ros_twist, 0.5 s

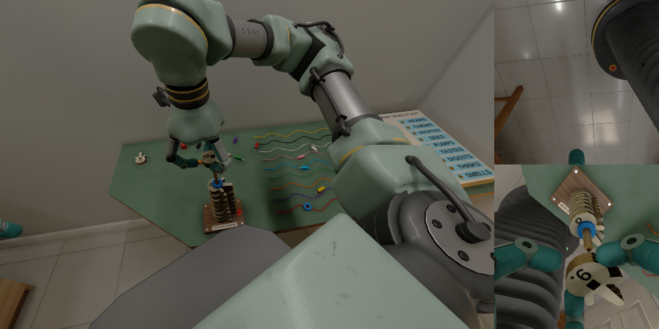R 360 -124 279, 0 0 -100, -21 -98 0, 34, tips 0 -22 133, 24 12 134, -24 11 134. L 348 241 339, 0 0 -100, 0 -100 0, 142, tips 0 82 147, 71 -41 147, -71 -41 147. Base. Head -34 50. Camera 88 -42 598, 53 -36 -77, -56 -83 0

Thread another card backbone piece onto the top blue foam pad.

right_twist: {linear: {x: 0.003, y: 0.001, z: -0.048}, angular: {x: -0.01, y: 0.00, z: 0.00}}
right_gripper: {position: 0.019}
right_thumb: {thumb_x: 0.000, thumb_y: 0.000, thumb_z: 0.000}
right_index: {index_x: -0.001, index_y: -0.001, index_z: -0.002}
right_middle: {middle_x: 0.004, middle_y: 0.000, middle_z: -0.003}
left_twist: {linear: {x: 0.000, y: 0.000, z: 0.000}, angular: {x: 0.00, y: 0.00, z: 0.00}}
left_gripper: {position: 0.142}
left_thumb: {thumb_x: 0.000, thumb_y: 0.000, thumb_z: 0.000}
left_index: {index_x: 0.000, index_y: 0.000, index_z: 0.000}
left_middle: {middle_x: 0.000, middle_y: 0.000, middle_z: 0.000}
cmd_vel: {linear: {x: 0.000, y: 0.000}, angular: {z: 0.000}}
head: {pan: 0.00, tilt: 0.00}
